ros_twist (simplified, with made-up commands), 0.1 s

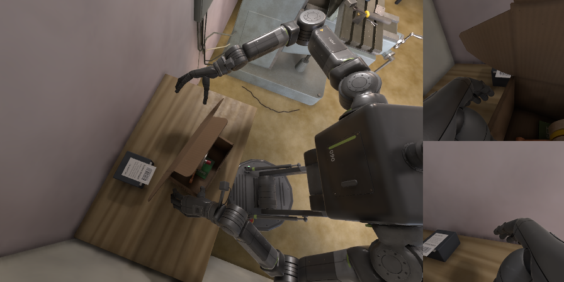R 525 -297 203, 31 68 -67, 95 -28 15, 96, tips 15 -12 123, 21 106 124, 4 106 125, -13 107 122, -28 104 102. L 510 60 115, 20 -51 -84, -98 -18 -12, 90, tips 14 6 124, 21 -99 125, 4 -99 125, -12 -100 121, -27 -99 105. Base. Camera 493 125 869, -8 -33 -94, -99 -4 10

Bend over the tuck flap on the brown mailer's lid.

right_twist: {linear: {x: 0.000, y: 0.016, z: 0.018}, angular: {x: 0.00, y: 0.00, z: 0.00}}
right_gripper: {position: 0.096}
right_thumb: {thumb_x: 0.000, thumb_y: 0.000, thumb_z: 0.000}
right_index: {index_x: 0.000, index_y: 0.000, index_z: 0.000}
right_middle: {middle_x: 0.000, middle_y: 0.000, middle_z: 0.000}
right_ring: {ring_x: 0.000, ring_y: 0.000, ring_z: 0.000}
right_little: {little_x: 0.000, little_y: 0.000, little_z: 0.000}
left_twist: {linear: {x: 0.005, y: 0.000, z: 0.031}, angular: {x: 0.00, y: 0.00, z: 0.00}}
left_gripper: {position: 0.091}
left_thumb: {thumb_x: 0.009, thumb_y: 0.002, thumb_z: 0.008}
left_index: {index_x: 0.000, index_y: 0.000, index_z: 0.000}
left_middle: {middle_x: 0.000, middle_y: 0.000, middle_z: 0.000}
left_ring: {ring_x: 0.000, ring_y: 0.000, ring_z: 0.000}
left_little: {little_x: 0.000, little_y: 0.000, little_z: 0.000}
cmd_vel: {linear: {x: 0.000, y: 0.000}, angular: {z: 0.00}}
